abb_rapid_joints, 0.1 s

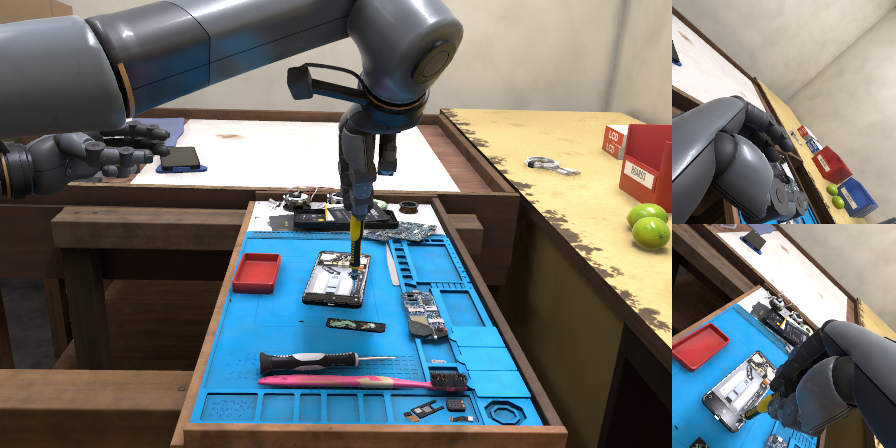R joints 72 28 -24 39 80 -83 -59, 742 -164 131, 3 7 -100, 30 95 8, 4, tips 17 35 123, 24 56 125, 6 53 124, -14 43 56. L joints 121 15 -127 114 -145 100 60, 549 23 160, 89 -45 -2, -45 -89 -5, 43, tips 17 -17 124, 26 -76 125, 6 -76 125, -13 -40 67. Torso joints 495. Camera 451 -746 353, 39 85 -36, 91 -40 3
T_ROB_R: MoveAbsJ [71.8,28.2,-23.6,39.5,80.5,-83.3,-58.6], vmax, fine, tool0;
T_ROB_R: g_MoveTo 3.5;
T_ROB_R: Set_thumb [16.8,34.7,123.0];
T_ROB_R: Set_index [24.3,56.0,124.7];
T_ROB_R: Set_middle [5.6,53.4,124.4];
T_ROB_R: Set_ring [-13.6,43.4,56.0];
T_ROB_L: MoveAbsJ [121.4,14.6,-126.9,114.0,-145.1,100.3,59.8], vmax, fine, tool0;
T_ROB_L: g_MoveTo 42.9;
T_ROB_L: Set_thumb [16.7,-16.9,123.5];
T_ROB_L: Set_index [26.2,-76.4,125.0];
T_ROB_L: Set_middle [5.6,-76.2,124.8];
T_ROB_L: Set_ring [-13.1,-40.3,66.7];
Set_torso [495.4];

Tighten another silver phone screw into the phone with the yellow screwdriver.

T_ROB_R: MoveAbsJ [71.7,28.3,-23.6,39.7,80.4,-83.2,-58.4], vmax, fine, tool0;
T_ROB_R: g_MoveTo 0.0;
T_ROB_R: Set_thumb [18.3,46.0,119.5];
T_ROB_R: Set_index [24.4,48.7,121.8];
T_ROB_R: Set_middle [5.6,49.3,122.5];
T_ROB_R: Set_ring [-13.5,43.5,55.9];
T_ROB_L: Set_thumb [16.8,-17.0,123.6];
T_ROB_L: Set_index [26.1,-76.5,124.9];
T_ROB_L: Set_middle [5.6,-76.4,124.8];
T_ROB_L: Set_ring [-13.2,-40.4,66.3];
